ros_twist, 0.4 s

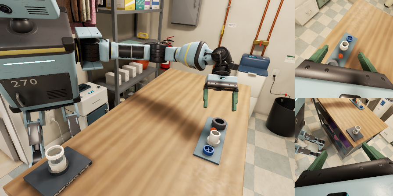R 401 -233 1111, 7 76 -64, 93 18 31, 110. L 582 630 984, 57 -39 -72, -57 -82 -1, 95. Base. Camera 971 118 1328, -78 40 -49, 43 90 5

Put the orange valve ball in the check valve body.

right_twist: {linear: {x: 0.000, y: 0.000, z: 0.000}, angular: {x: 0.00, y: 0.00, z: 0.00}}
right_gripper: {position: 0.110}
left_twist: {linear: {x: 0.000, y: 0.000, z: -0.136}, angular: {x: 0.00, y: 0.00, z: 0.02}}
left_gripper: {position: 0.042}
cmd_vel: {linear: {x: 0.000, y: 0.000}, angular: {z: 0.000}}
